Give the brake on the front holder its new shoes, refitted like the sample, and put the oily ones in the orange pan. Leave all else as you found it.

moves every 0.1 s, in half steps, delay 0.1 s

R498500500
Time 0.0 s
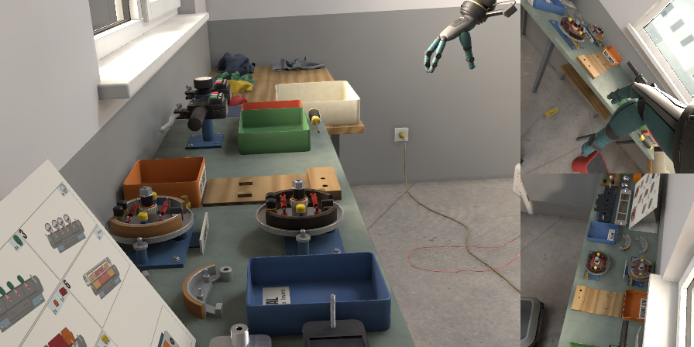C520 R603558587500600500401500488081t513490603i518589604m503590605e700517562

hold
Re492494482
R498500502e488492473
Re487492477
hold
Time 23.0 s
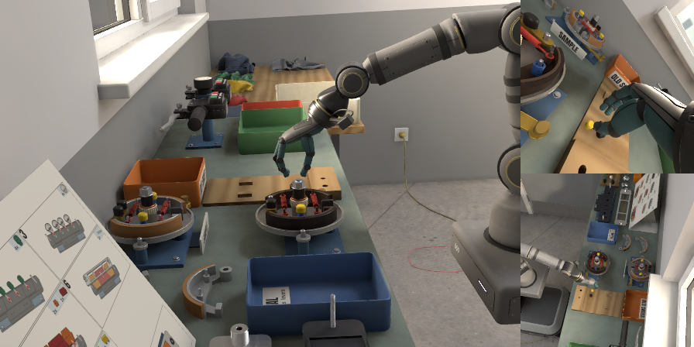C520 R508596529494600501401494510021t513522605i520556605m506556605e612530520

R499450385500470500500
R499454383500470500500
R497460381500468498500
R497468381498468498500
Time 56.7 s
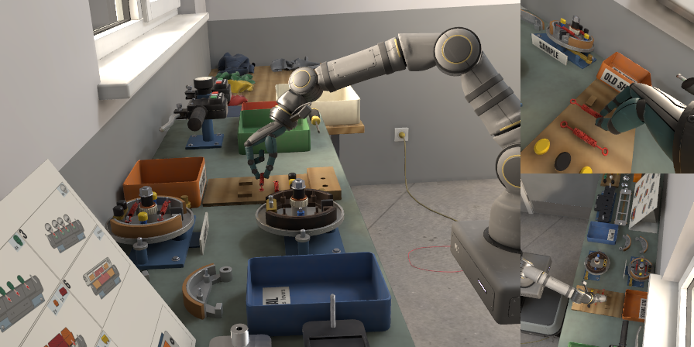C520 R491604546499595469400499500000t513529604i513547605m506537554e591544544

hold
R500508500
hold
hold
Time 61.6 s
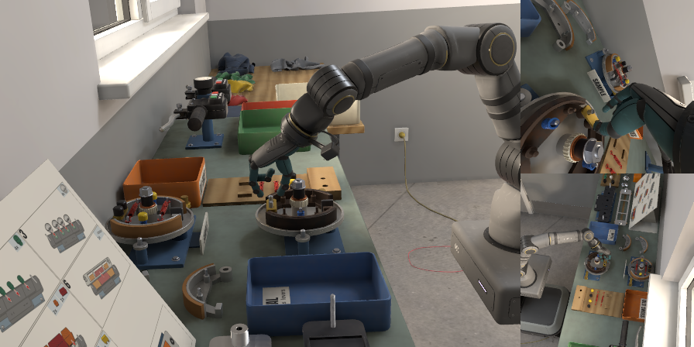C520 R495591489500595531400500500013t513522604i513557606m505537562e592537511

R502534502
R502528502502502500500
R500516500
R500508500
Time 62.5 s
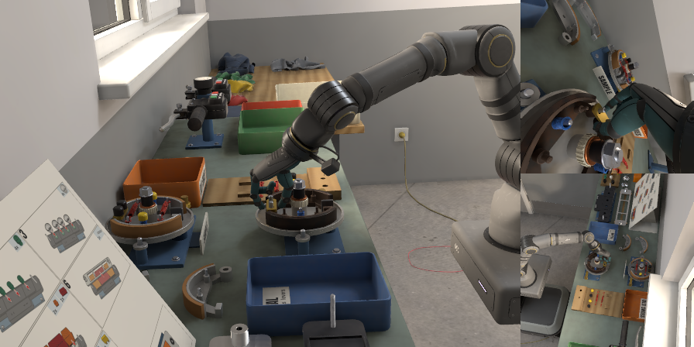C520 R495597490500595532400500501013t513522604i513557606m505537562e592538510

Ri500494500
Rt500504500i500496500
Rt500503499i500495498
Rt500507498i501492497m500500498
R500494502t501507498i502491497m500500497
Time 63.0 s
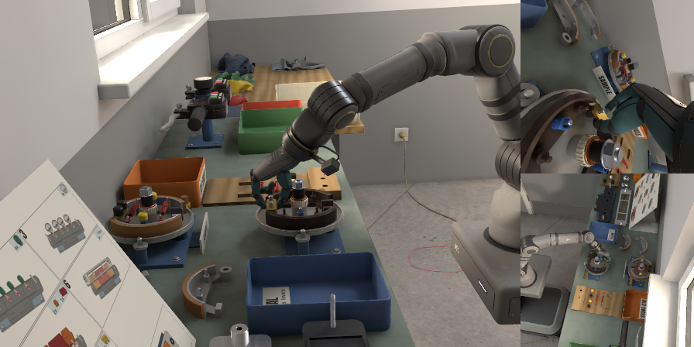C520 R495597490500595532400500501007t513525605i513553606m505537562e592538510

R500482502t501508498
R500470502m500500497
R502464502m500500497
R498466508500494500500
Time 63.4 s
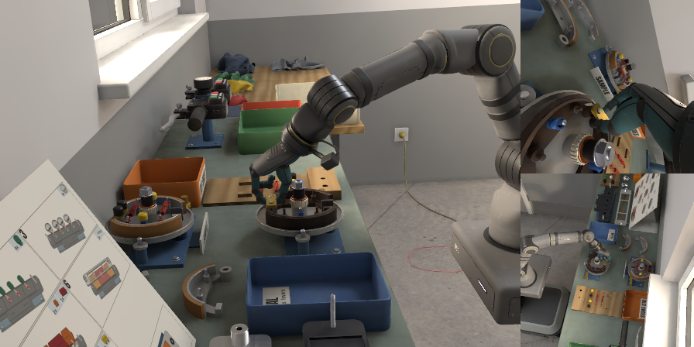C520 R495594490500595532400500501006t513526604i514552605m505537559e592538510

R496474520500484500500
R490484535500472500500m500500497
R490494547498464500500
R489502551498458500500
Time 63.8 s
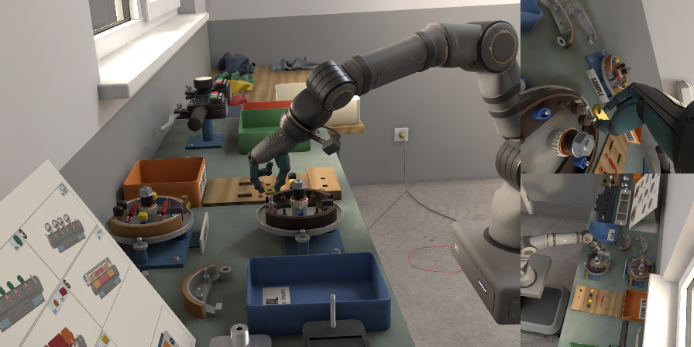C520 R494590493497595531401500490006t513526604i514552605m505537556e594537512

R488506553500456500500m500501498
R486508554500456500500
R486510554500456500500
R486512556500456500500
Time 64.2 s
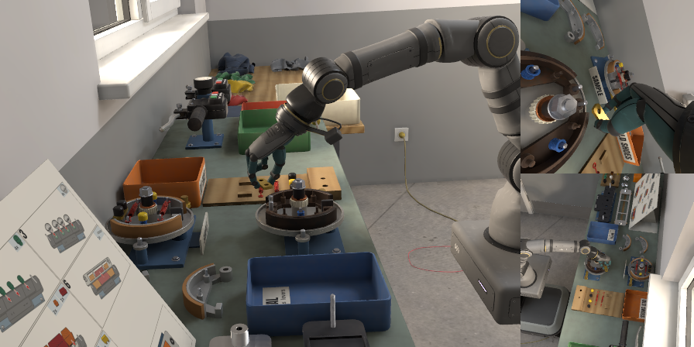C520 R492591502489595529407500464007t513526604i514552605m506538553e596535518

R486514556502456500500
R486514554502456500500e486512556
R486514554500456500500e482518562
R486514556500454500500
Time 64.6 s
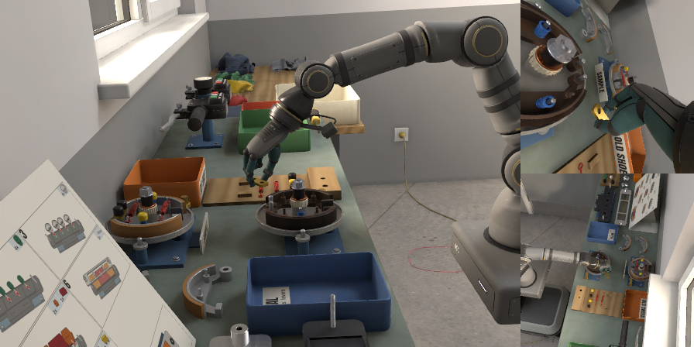C520 R489594511482595526419501441007t513526604i514552605m506538553e594536525

R486514556500454502500
R486516554500454502500
R486516554500456502500
R486520554500456500500
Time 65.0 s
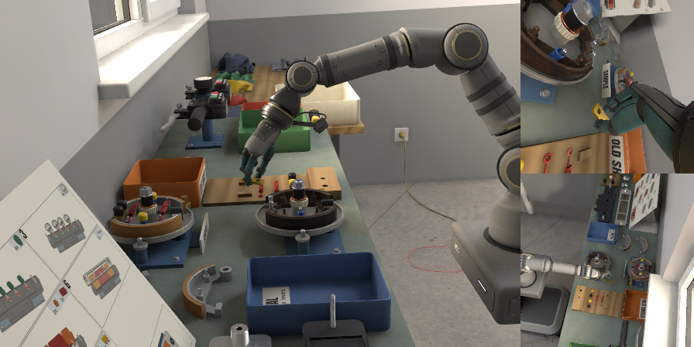C520 R487596521475595520438500422007t513526604i514552605m506538553e590541536

R486520556500456500500
R486524554500456500500
R486524554500456500500
R487528548500462500500
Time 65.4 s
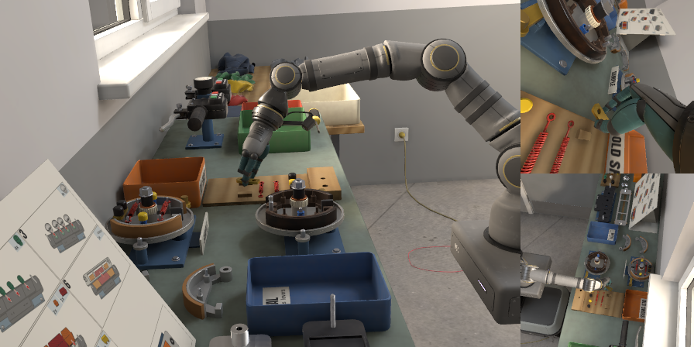C520 R484600530471595513461500408007t513526604i514552605m506538553e584550546

R489530539500470500500
R494532525500480500500
R497530514
R499522504
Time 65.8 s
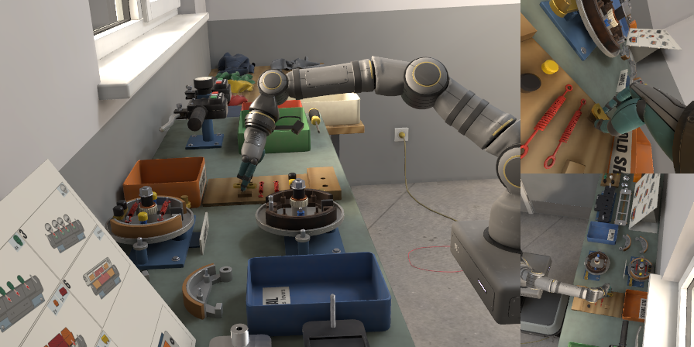C520 R482605536469595507478500402007t513526604i514552605m506538553e578559550

R500512500
hold
hold
hold
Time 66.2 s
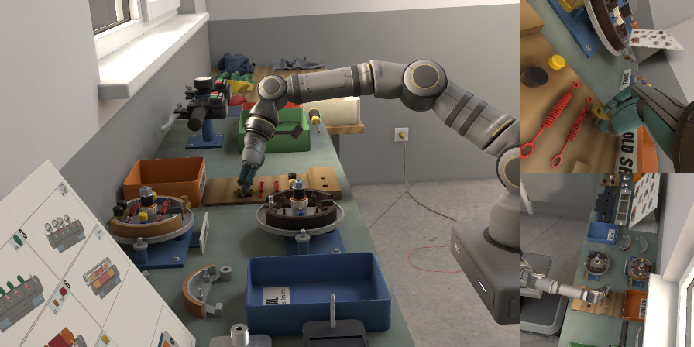C520 R482608536469595507478500402007t513526604i514552605m506538553e577561550

hold
R500500500500498500500
Rt501504499i500496499
Rt500501500i500499500
Rt500499500i500501500
Rt500498500i500502500
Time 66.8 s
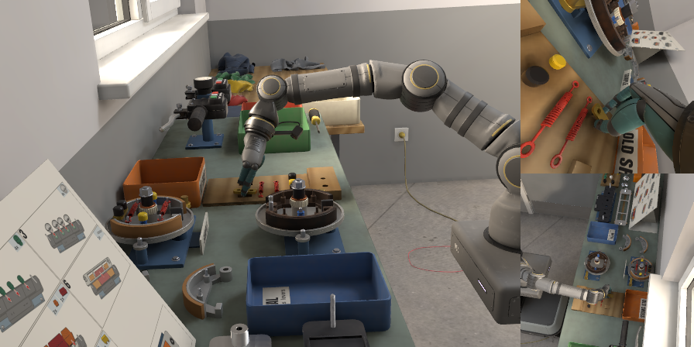C520 R482608536469595507479500402008t513525605i513553606m506538553e577561550

Rt500498500i500502500
Rt500497500i500503500
Rt500498500m500500501
Rm500499504
Rm500500505
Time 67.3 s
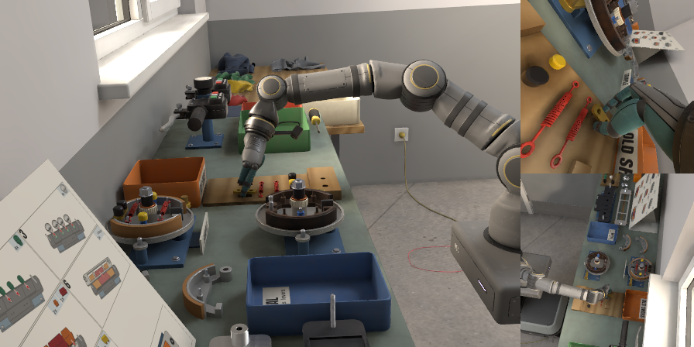C520 R482608536469595507479500402013t513522605i513556606m505538554e577561550

Ri499501500m500500505
R500490502m500500505
R500476502m500500502
R500466500m500500502
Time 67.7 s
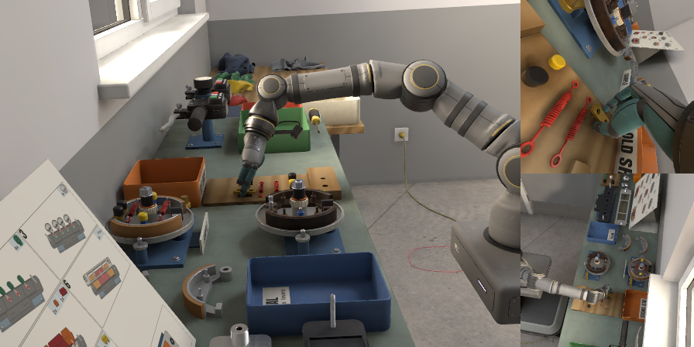C520 R482607536469595507479500402013t513522605i513557606m506537560e577561550

R500468500m500500502
R500478500
hold
R500494500
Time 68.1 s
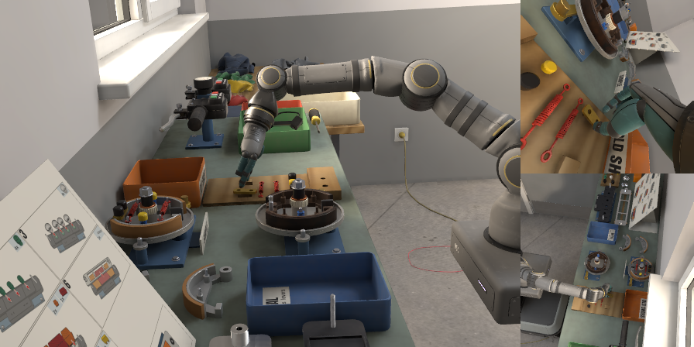C520 R482602536469595507479500402013t513522605i513557606m506537562e577560549

hold
hold
R500500500
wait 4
Rt500496501i500505501m499499504
Rt500487502i501515502m499504520
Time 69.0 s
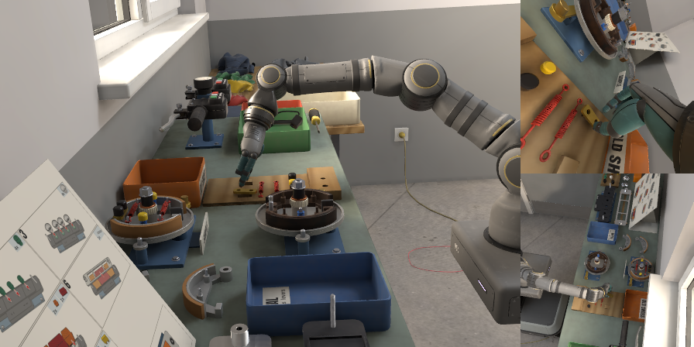C520 R482602536469595507479500402013t513522605i513557606m506537562e576560549

Rt500476500i504524500m498523537
Rt500473498i507524498m498543538
Rt500479497i505518497m498545523
Ri504510498m502532507
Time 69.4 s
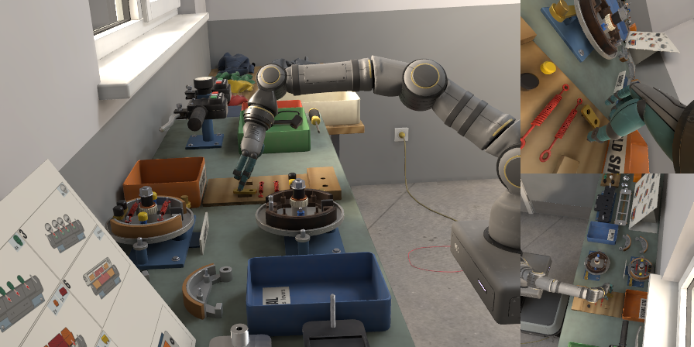C520 R482602536469595507479500402053t513502606i516579607m502555598e576560549

Rm503518500
hold
hold
R503490495500506500500t500506501i500497501m500497500
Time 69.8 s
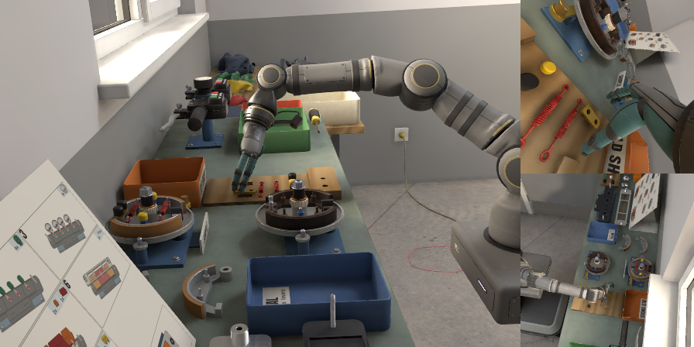C520 R482602536469595507479500402081t513490603i520588605m505589605e576560549

R509482488500512498500t500512501i500492501m500490500
R515476477499522496500t500515501i500488501m500488500
R521476470497530495500t500512500m500488500
R526476465495534495500t500511500m500488500
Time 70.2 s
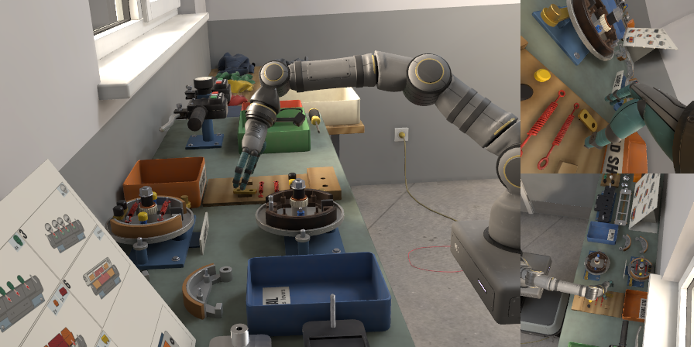C520 R483600534470595509473500404068t513500605i520580607m505581605e579556548

R529478461495538493500t500512500i500495499m500488500
R529480461493538492500t500514500i500492499m500488500
R529482459493540492500t500512500i500491500m500488500
R529482461493540494500t500510500i500490500m500488500
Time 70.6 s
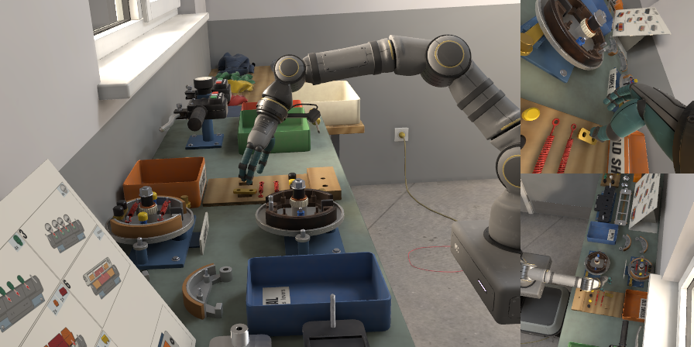C520 R488596528476596512453499412042t513514605i520571606m505567605e587547544

R529484461493540494500t500503500i500488500m500490500
R529486461493540494500t500504500i500487500m500495500
R527486459493538494500t500503500i500494500m500497500
R527486459493538496500t500500499
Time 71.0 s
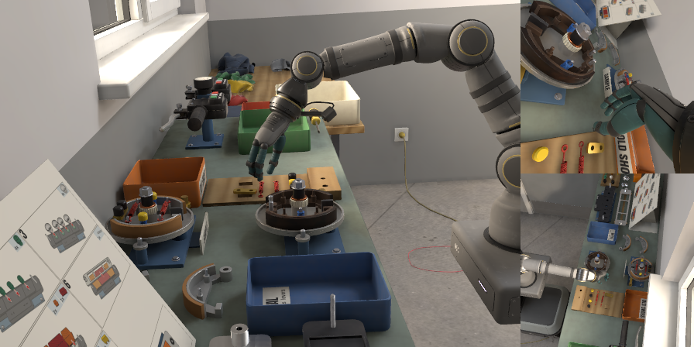C520 R494593521483598513433498426022t513522605i520558606m505555605e595539537

R529486461493538496500t500505499i500497499m500496499
R529486461491540496500t500502500m500499500
R529488461491540496500t500504499m500498499
R529490461490540498500t501507498i500496499m500497499
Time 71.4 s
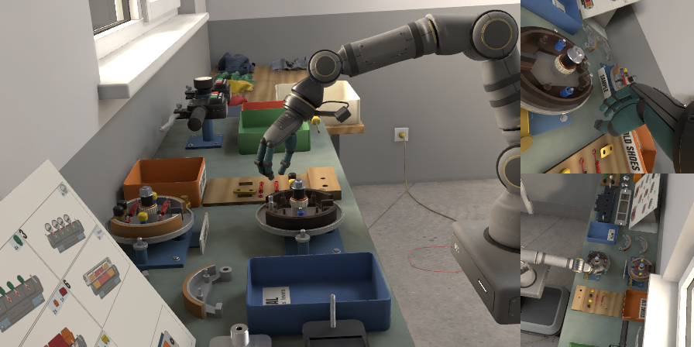C520 R499591514488599512417497444014t513526604i520553605m505552605e602534529

R529492461492540498500t500499500i500500501m500501500
R529494463492538498500i500501501
R526496465492536498500
R521498472494530499500
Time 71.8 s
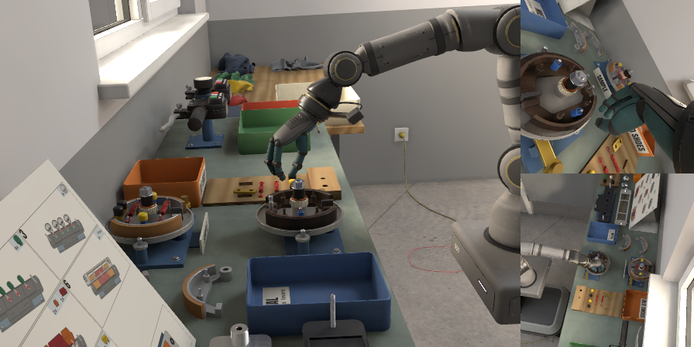C520 R504589507492599509406496466012t513528604i520552606m505552605e609531521

R517500477494524501500
R512504484496516499500
R508508490498510500500
hold
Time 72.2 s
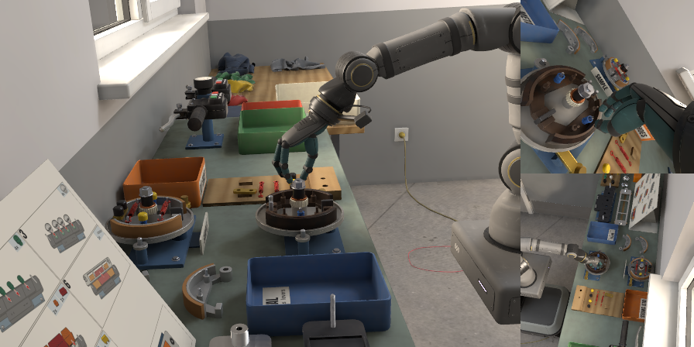C520 R508589502493600507402495481014t513526604i520553606m505553605e612530518

hold
hold
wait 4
R498516502498500500500
R500530502
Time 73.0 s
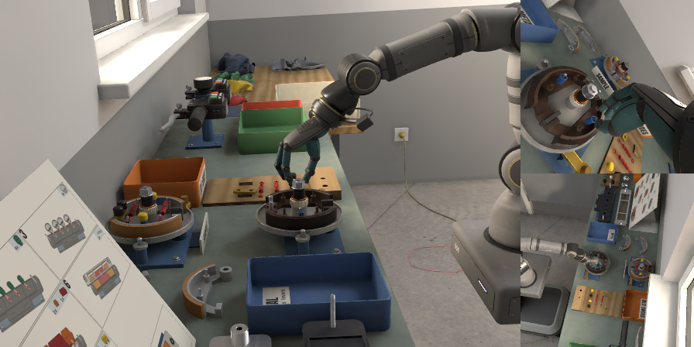C520 R508590502494600507402495483015t513526604i520553606m505553605e613530517

R500536500
R500530500
R500518500
hold
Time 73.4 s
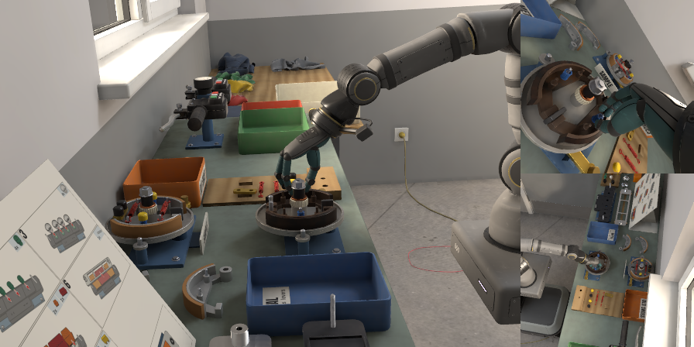C520 R508595501494600506402495483015t513526604i520553606m505553605e611530518

hold
hold
Rt500502500i500496499m500498500
Rt500504500i500494499m500496500
Ri500494500m500495500
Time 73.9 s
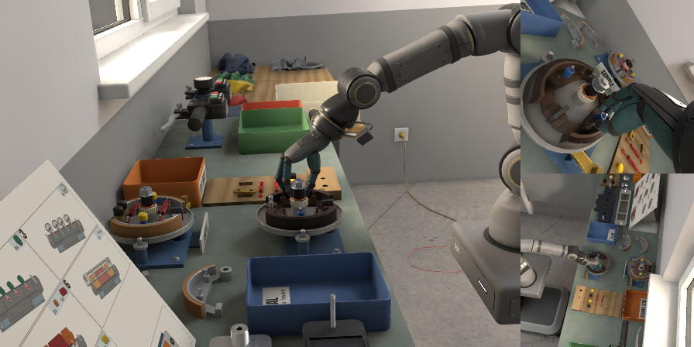C520 R508596501494600506402495483013t513527604i520551605m505552605e611531518

Rt500504500i500496500m500495500
Rt500499500i500500499m500499500
Rt500504499i500499499m500498499
R500498502t500506498i499498499m500498498
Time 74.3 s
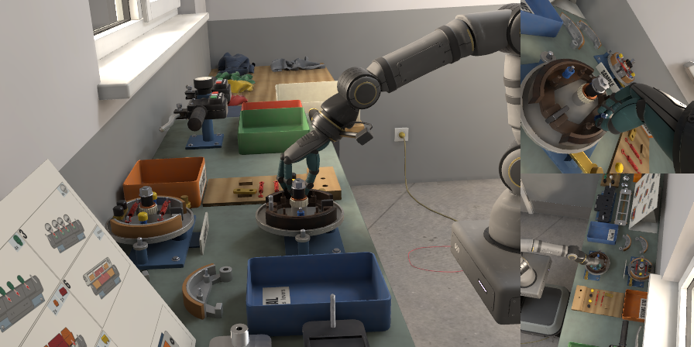C520 R508596501494600506402495483008t513528605i520548605m505550606e611531518

R500486502
R498470502t500506498i499497499m500497498
R500458502
R499456506
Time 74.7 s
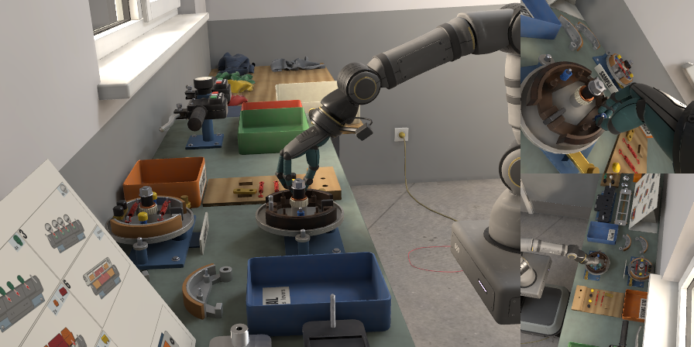C520 R508593501494600506402495483006t513530604i520548605m506550605e612530518

R495466534
R489480567
R486500603
R484514621
